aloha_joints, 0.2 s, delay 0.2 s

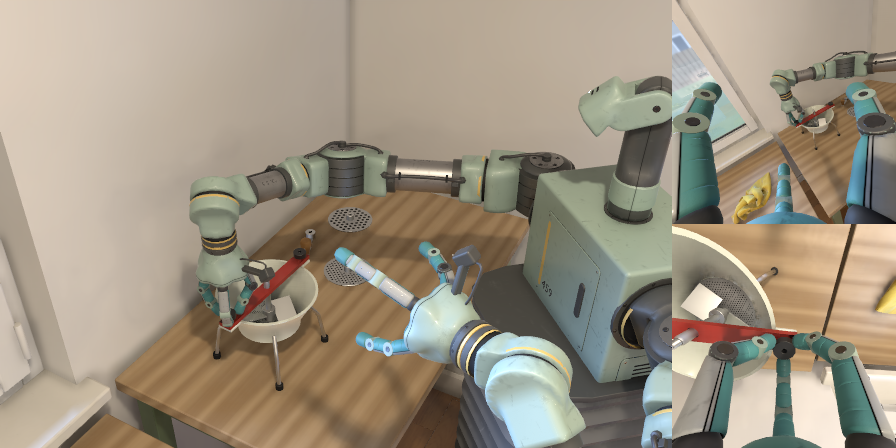R joints 87 28 -76 64 -142 125 148, 621 -232 182, 0 0 -100, 92 39 -1, 24, tips 0 -19 146, 17 10 146, -18 9 147. L joints 64 55 -27 134 -102 52 -80, 430 101 477, 43 -90 -7, -88 -44 17, 142, tips 0 82 147, 71 -41 147, -71 -41 147. Torso joints 359. Base. Camera 627 788 1050, -16 -81 -56, -98 21 -1
[1.121, 0.968, -0.472, 2.331, -1.782, 0.911, -1.400, 1.00, 0.000, 0.082, 0.147, 0.071, -0.041, 0.147, -0.071, -0.041, 0.147, 1.526, 0.496, -1.330, 1.126, -2.473, 2.186, 2.587, 0.17, 0.000, -0.019, 0.146, 0.017, 0.010, 0.146, -0.018, 0.009, 0.147, 0.359, 0.000, 0.000, 0.000]

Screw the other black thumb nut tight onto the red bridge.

[1.121, 0.968, -0.472, 2.330, -1.782, 0.911, -1.400, 1.00, 0.000, 0.082, 0.147, 0.071, -0.041, 0.147, -0.071, -0.041, 0.147, 1.569, 0.505, -1.422, 1.128, -2.358, 2.103, 1.942, 0.24, 0.000, -0.024, 0.146, 0.022, 0.012, 0.146, -0.021, 0.012, 0.147, 0.359, 0.000, 0.000, 0.000]
